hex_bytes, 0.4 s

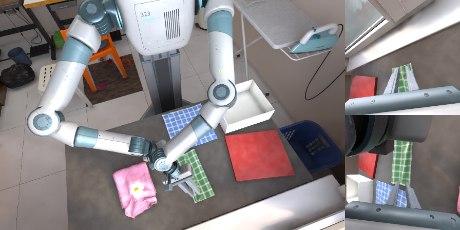R -52 973 367, 57 82 12, -79 58 -21, 22. L 36 975 195, 50 81 -32, -87 44 -23, 22. Base. Camera 1048, -6 85 53, 100 7 0

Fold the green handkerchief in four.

9097EE6B467F91596BD4782F6A47CA61A7DC8E8D49800800800
